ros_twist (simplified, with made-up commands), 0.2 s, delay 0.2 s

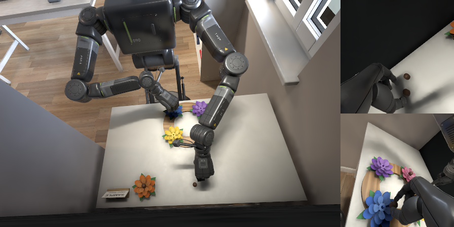R 309 92 86, 1 0 -100, 52 85 0, 6, tips 15 32 124, 16 61 125, 6 44 67, -10 41 60, -21 41 54. L 646 194 56, -1 0 -100, -100 3 1, 18, tips 15 -24 125, 15 -69 126, 6 -44 74, -10 -40 66, -22 -39 59. Base. Camera 786 154 868, -49 -8 -87, 4 99 -12

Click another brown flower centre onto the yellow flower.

right_twist: {linear: {x: -0.001, y: 0.001, z: -0.002}, angular: {x: -0.01, y: -0.01, z: 0.02}}
right_gripper: {position: 0.000}
right_thumb: {thumb_x: 0.000, thumb_y: 0.000, thumb_z: 0.000}
right_index: {index_x: 0.000, index_y: 0.000, index_z: 0.000}
right_middle: {middle_x: 0.000, middle_y: 0.000, middle_z: 0.000}
right_ring: {ring_x: 0.000, ring_y: 0.000, ring_z: 0.000}
right_little: {little_x: 0.000, little_y: 0.000, little_z: 0.000}
left_twist: {linear: {x: -0.002, y: 0.001, z: -0.001}, angular: {x: 0.00, y: 0.02, z: 0.04}}
left_gripper: {position: 0.017}
left_thumb: {thumb_x: 0.000, thumb_y: 0.000, thumb_z: 0.000}
left_index: {index_x: 0.000, index_y: 0.000, index_z: 0.000}
left_middle: {middle_x: 0.000, middle_y: 0.000, middle_z: 0.000}
left_ring: {ring_x: 0.000, ring_y: 0.000, ring_z: 0.000}
left_little: {little_x: 0.000, little_y: 0.000, little_z: 0.000}
cmd_vel: {linear: {x: 0.000, y: 0.000}, angular: {z: 0.00}}
